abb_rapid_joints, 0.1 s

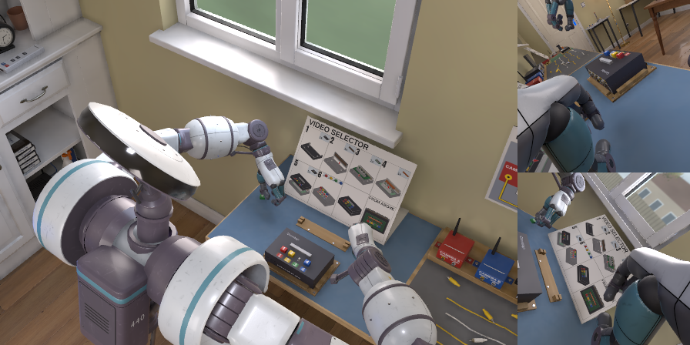R joints 42 72 -54 127 17 -32 33, 598 -249 195, 47 -2 -88, 67 65 35, 10, tips 24 37 133, 26 80 136, 9 54 93. L joints 72 34 -74 61 118 -76 -92, 700 166 39, -13 -15 -98, 26 95 -18, 8, tips 24 -38 134, 27 -78 135, 9 -55 92. Torso joints 534. Base. Camera -398 -633 1549, 56 43 -71, 60 -80 -1
T_ROB_R: MoveAbsJ [42.4,71.9,-53.5,127.3,16.8,-32.1,32.7], vmax, fine, tool0;
T_ROB_R: g_MoveTo 9.7;
T_ROB_R: Set_thumb [24.3,37.0,133.1];
T_ROB_R: Set_index [26.1,79.8,135.5];
T_ROB_R: Set_middle [8.8,54.5,92.6];
T_ROB_L: MoveAbsJ [71.6,34.5,-74.1,60.5,117.7,-75.8,-92.5], vmax, fine, tool0;
T_ROB_L: g_MoveTo 7.7;
T_ROB_L: Set_thumb [24.1,-38.1,133.5];
T_ROB_L: Set_index [26.5,-78.0,134.9];
T_ROB_L: Set_middle [8.7,-54.5,92.5];
Set_torso [533.8];
Set_base [0.0,0.0,0.0];

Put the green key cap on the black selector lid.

T_ROB_R: MoveAbsJ [42.1,71.7,-53.7,127.1,16.6,-31.8,32.7], vmax, fine, tool0;
T_ROB_R: g_MoveTo 10.1;
T_ROB_R: Set_thumb [24.2,37.0,133.0];
T_ROB_R: Set_middle [8.8,54.5,92.7];
T_ROB_L: MoveAbsJ [74.4,29.9,-76.4,51.6,115.8,-87.0,-105.9], vmax, fine, tool0;
T_ROB_L: g_MoveTo 7.6;
T_ROB_L: Set_thumb [24.1,-38.1,133.6];
T_ROB_L: Set_index [26.5,-77.9,134.8];
T_ROB_L: Set_middle [8.7,-54.2,92.4];
Set_torso [535.6];
Set_base [0.2,0.0,0.0];
